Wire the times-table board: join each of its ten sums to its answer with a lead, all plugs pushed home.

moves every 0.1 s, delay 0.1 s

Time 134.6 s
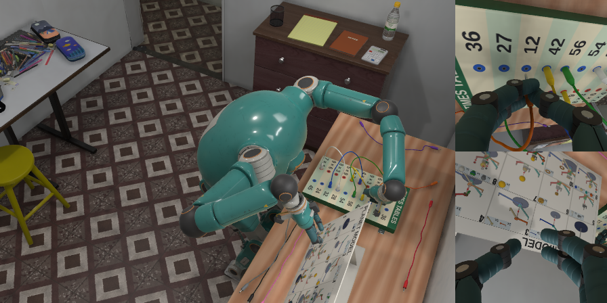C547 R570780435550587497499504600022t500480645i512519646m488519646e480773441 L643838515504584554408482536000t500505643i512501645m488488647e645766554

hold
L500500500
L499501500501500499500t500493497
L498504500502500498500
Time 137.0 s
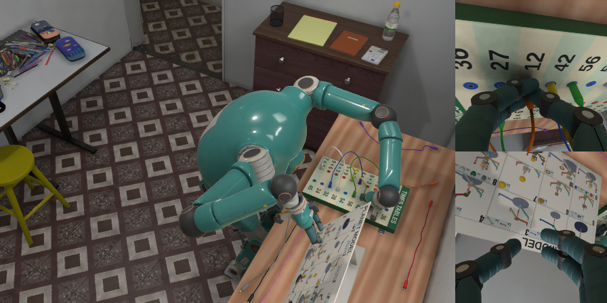C547 R569780435550587497499504600022t500480645i512519646m488519646e480772441 L642847516507583556408484535000t500505642i512501645m488489646e645771553

Lt500482490i500514491m500520491
Li500514492
L499509501t500488494i500510495m500514495
L499504501500500501500t500497499i500502499m500504499
L500500500500500500500t500501500i500499500m500499500
L500500500t500502500i500498500m500498500
L500500500t500503500i500497500m500497500
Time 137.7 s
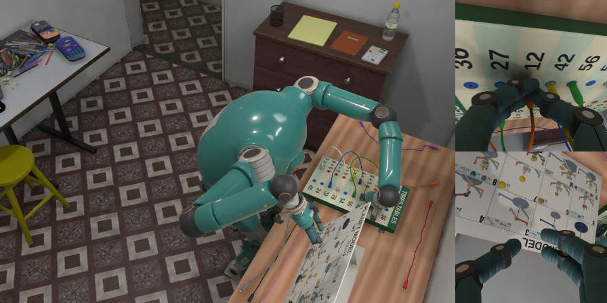C547 R569780435550587497499504600022t500480645i512519646m488519646e480773441 L642846516507583556408484536000t500506643i512500645m488487647e645771553

L500499499t500505501i500495500m500496500
L500498498t500510502i500483501m500491500
L500496495t500510502i500486501m500494500
L500487491t500508502i500487501m500498500
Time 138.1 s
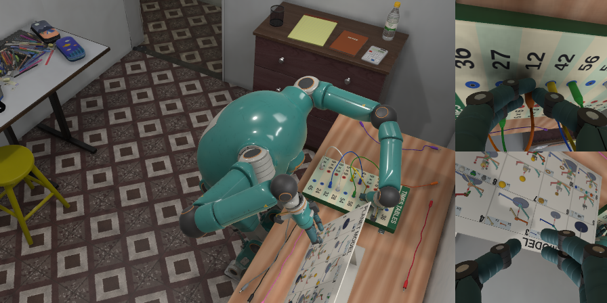C547 R570780435550587497499504600022t500480645i512519646m488519646e480773441 L642846515507583556408484535006t500511643i512495645m488483647e645771553

L499465485500499499500e486481491
L498444481499497496500t500503501m500502500e478464490
L498435480498493489500e469455489
L500437483497488483500i500499500e469460491
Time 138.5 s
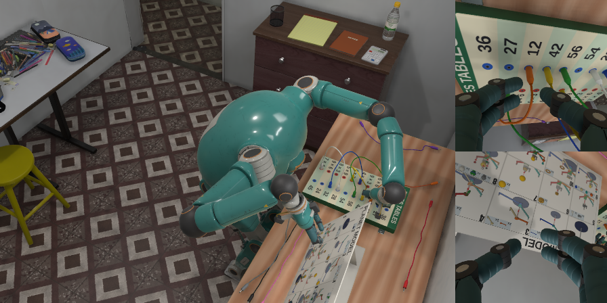C547 R570780435550587497499504600022t500480645i512519646m488519646e480772441 L642831509508583555407486533021t500519645i512482646m488480647e639762549

L509444490495484479500e476465499
L520457501494482476500
L535476516493481474500
L546492528491481473500
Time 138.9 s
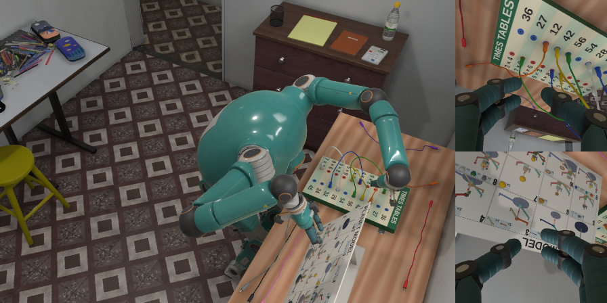C547 R569780435550587497499504600022t500480645i512519646m488519646e480772441 L646807505521583552402518511022t500520645i512481646m488481647e629746549

L550500532489480473500
L549501532487480472500
L548501531486481472500e518490531
L548503531485481473500e524499533
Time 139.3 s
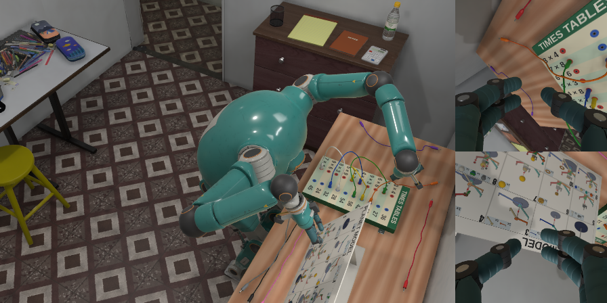C547 R570780435550587497499504600022t500480645i512519646m488519646e480772441 L668805518540578548420555477022t500520645i512481646m488481647e635737561

L549508531483481474500e528507534
L548513531482482474500e527512532
L545522529482483474500e526518529
L541532527482484475500e522521521
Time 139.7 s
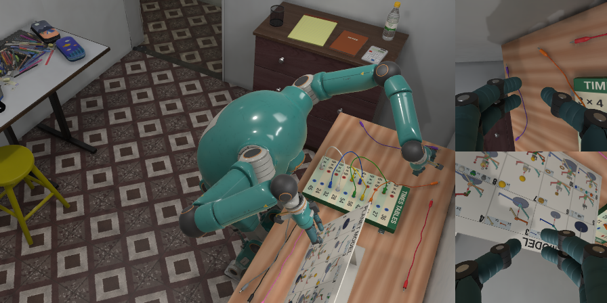C547 R570780435550587497499504600022t500480645i512519646m488519646e480772441 L690808531557570542457570443022t500520645i512481646m488481647e646739576

L533544522481486477500
L525555516481487479500
L518562511483489482500
L512561508487492485500e516547495
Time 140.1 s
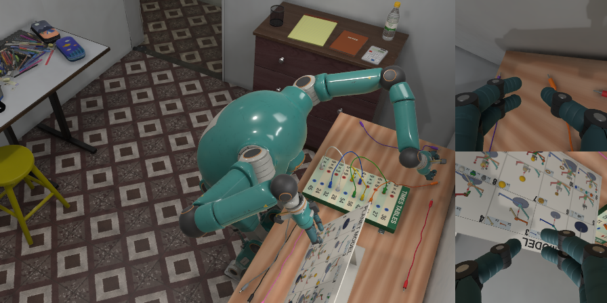C547 R570780435550587497499504600022t500480645i512519646m488519646e480772441 L706826541571559538495558419022t500520645i512481646m488481647e655751581

L508545506493496491500
L506527504497499497500
L503511501
hold
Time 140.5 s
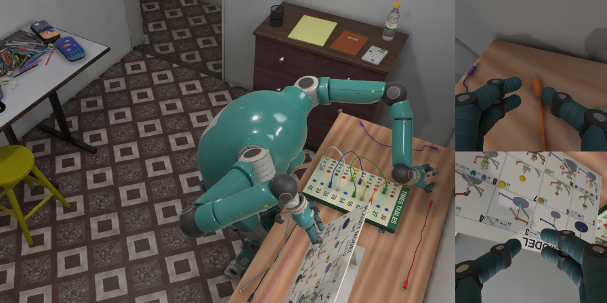C547 R570780435550587497499504600022t500480645i512519646m488519646e480772441 L710846543576554536509547412022t500520645i512481646m488481647e660766580

hold
hold
L501501501t500499500m500501500
L506505503500502500500t500498500i500501500m500502500
L511509505500503500500t500493498i500505499m500506499
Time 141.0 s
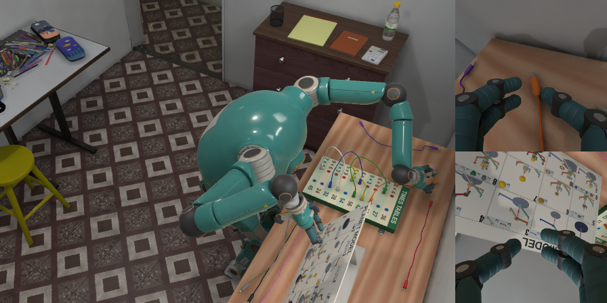C547 R570780435550587497499504600022t500480645i512519646m488519646e480772441 L710847544576554536508547412022t500520645i512481646m488481647e660766580

L512511505500503500500t500498500i500501500m500502500
L510511505500503500500t500493497i500505498m500506498
L507511503500503500500t500501501i500501501m500500501
L505510502t500498500i500502500m500503500e503510504
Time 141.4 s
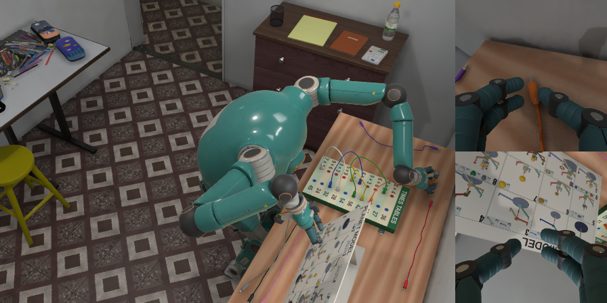C547 R570780435550587497499504600022t500480645i512519646m488519646e480772441 L715851546578554532504547412014t500515644i512484646m488485646e661769582

L503510501t500501502i500500501m500501501e503511504
L501509501t500497501i500504501m500505500
L499509501t500498501m500505500
L499509502t500498501i500505500m500501500
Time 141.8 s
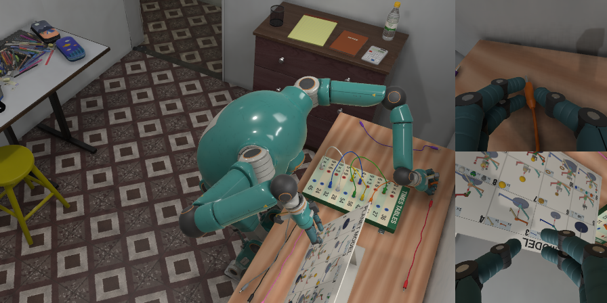C547 R569780435550587497499504600022t500480645i512519646m488519646e480772441 L716855546579553531503546411008t500511644i512486646m488487647e662773583

L500510502t500504501i500506499
Lt500505502i500506500m500501499
L499509503i500505500
Lt500503502i500501499m500505498
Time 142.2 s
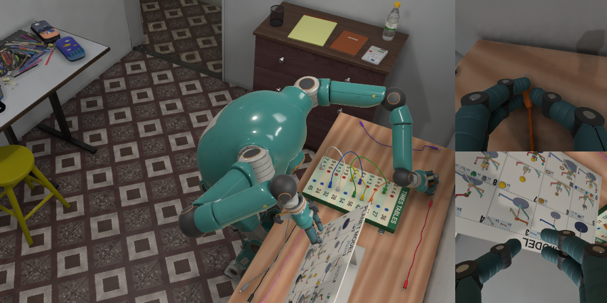C547 R569780435550587497499504600022t500480645i512519646m488519646e480772441 L716855545579553531503546411001t500507643i512492647m488485648e662774582

Lt500497499i500504497m500510496
L499508503501500502500t500491496i500508495m500515494
Lt500490495i500510495m500517493
L499508503i500508496m500516494
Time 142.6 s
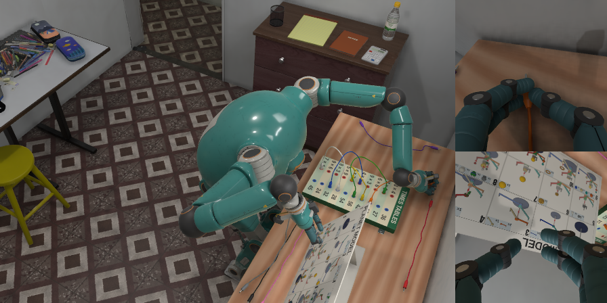C547 R569780435550587497499504600022t500480645i512519646m488519646e480772441 L717855545579553531503547412000t500506642i512496645m488486647e662774582

L499505503t500488494i500509496m500519493
L499492501499500503500t500485492i500511494m500521491
L499476500497499505500m500521491
L499457498491498514500t500486493i500509496m500519492
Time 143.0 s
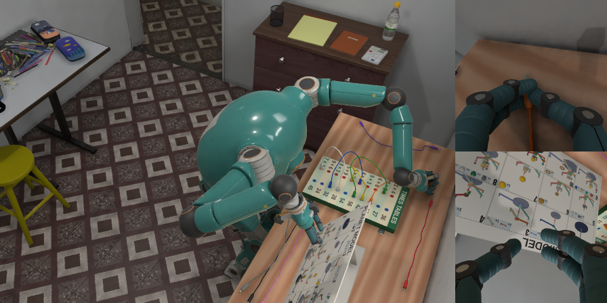C547 R570780435550587497499504600022t500480645i512519646m488519646e480773441 L716855546578555531502547412000t500505642i512499644m488487647e662772583

L495450499486497525500t500492496i500504498m500514494
L487454499483496531500t500495498i500502499m500512496
L479465498482495534500t500492497i500504498m500514495
L472477497483495535500t500489495i500506497m500515494
